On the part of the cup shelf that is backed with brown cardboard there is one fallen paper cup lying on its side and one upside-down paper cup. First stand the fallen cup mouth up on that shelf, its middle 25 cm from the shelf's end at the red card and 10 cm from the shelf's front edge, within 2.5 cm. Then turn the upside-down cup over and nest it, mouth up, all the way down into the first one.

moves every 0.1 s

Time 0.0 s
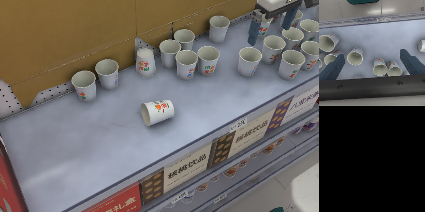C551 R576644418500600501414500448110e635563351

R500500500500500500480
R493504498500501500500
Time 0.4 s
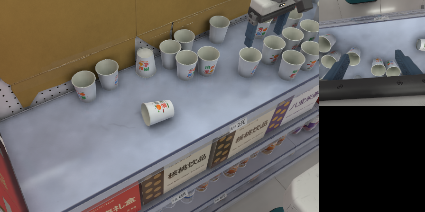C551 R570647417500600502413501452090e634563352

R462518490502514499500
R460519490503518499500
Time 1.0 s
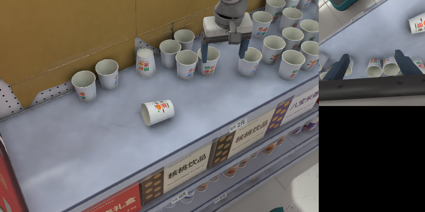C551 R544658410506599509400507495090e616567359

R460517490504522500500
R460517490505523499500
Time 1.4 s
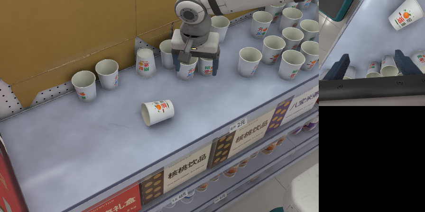C551 R526666406512598513405508529090e600574362

R461518490505523499500
R462518490505524499500
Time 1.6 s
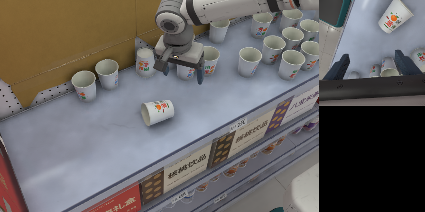C551 R518670404516598514412508546090e591578363

R464519490505525499500
R466519490505526499500
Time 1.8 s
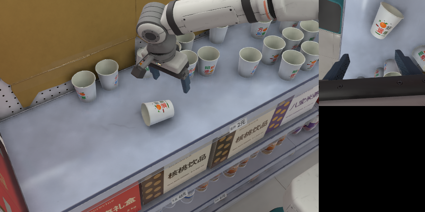C551 R510674402520597514422506563090e583584364

R469520491505526499500
R472522492505527499500
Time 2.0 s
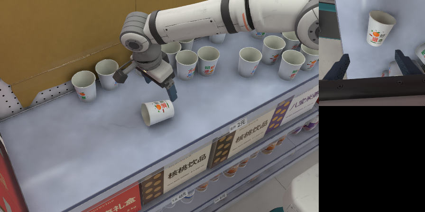C551 R503678400523596514436504577090e575591364

R476523493506527499500
R483524495505521499500
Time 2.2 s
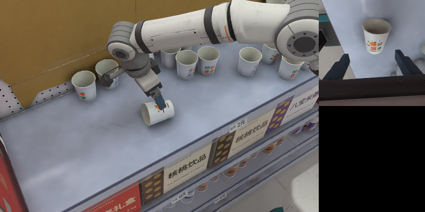C551 R498683399527595513453501588090e568598365

R491523497503513500500
R497516499501507500500
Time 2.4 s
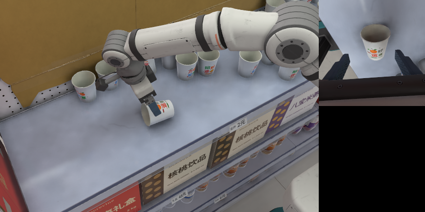C551 R497688398528595512460500592090e565603365

R499507500
hold
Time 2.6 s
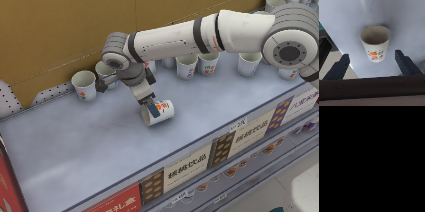C551 R496689398529595512461500592090e564604366

hold
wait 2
R502508502
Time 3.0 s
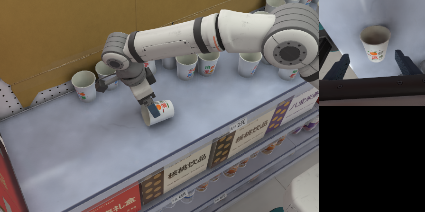C551 R496689398529595512461500592090e564604366

R504519505
R507530508
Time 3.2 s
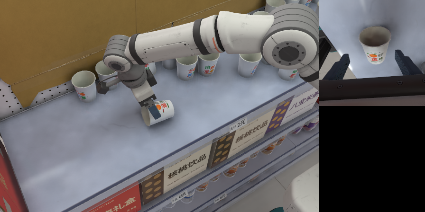C551 R497693399529595512461500592090e564605366

R507536509
R507532508
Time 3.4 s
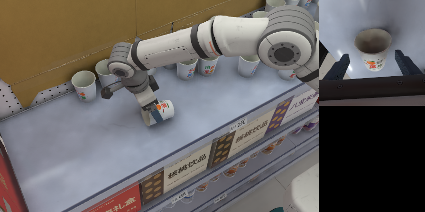C551 R499701401529595512461500592090e562607368

R505525505
R504517503
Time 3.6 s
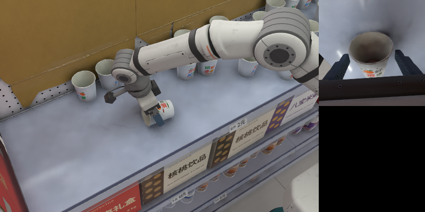C551 R500707403529595512461500592090e562609369

R503510502
R501504501
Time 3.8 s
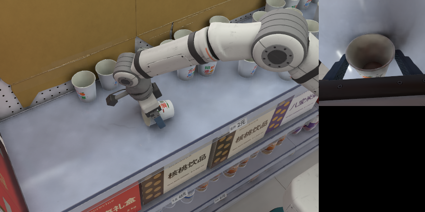C551 R501709403529595512461500592090e561610370

hold
R500500499500500500472
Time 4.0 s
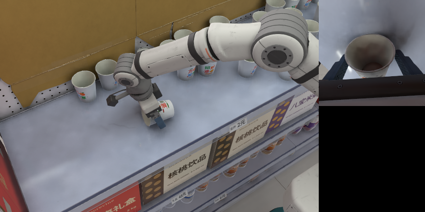C551 R501710403529595512461500592090e561610370

hold
hold
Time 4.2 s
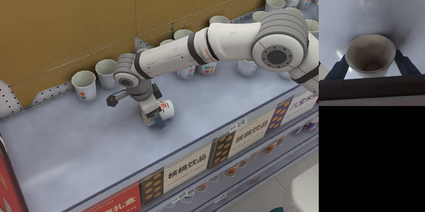C551 R501710403529595512461500592082e561610370

hold
hold
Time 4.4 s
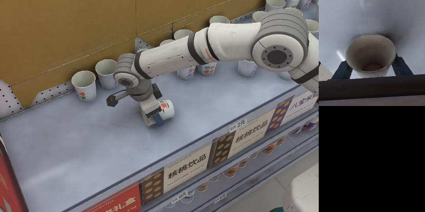C551 R501710403529595512461500592068e561610370

hold
hold
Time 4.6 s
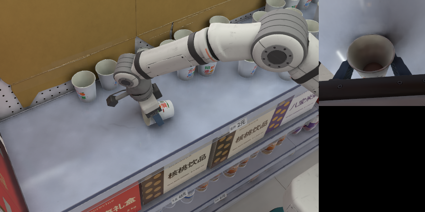C551 R501710403529595512461500592065e561610370

hold
hold
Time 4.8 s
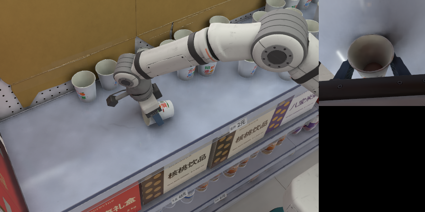C551 R501710403529595512461500592063e561610370

R498493498500500501500
R494486494498500503500
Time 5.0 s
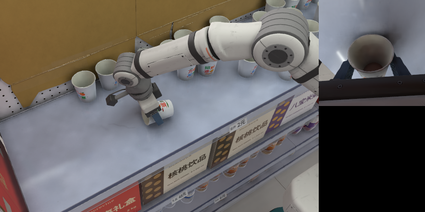C551 R500708402528595512461500592063e561609369

R487482487493497509500
R481482481487494516500
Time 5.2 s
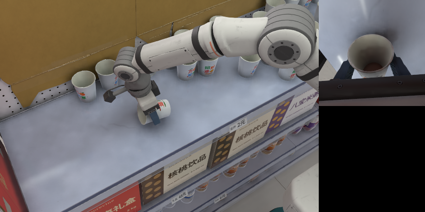C551 R496704399519598506458503591063e563606369

R479485478483492520500
R478489478482492522500
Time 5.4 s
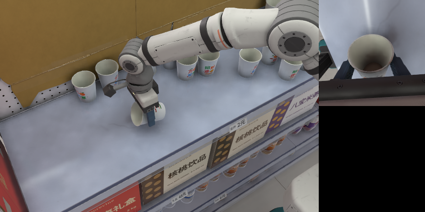C551 R492701394504600494451507587063e567602369

R477492477483492522500
R477493476483492522500
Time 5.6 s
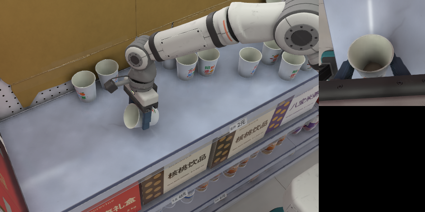C551 R487699389488598481445509583063e569599370

R477494476483492521500
R477494476483493521500
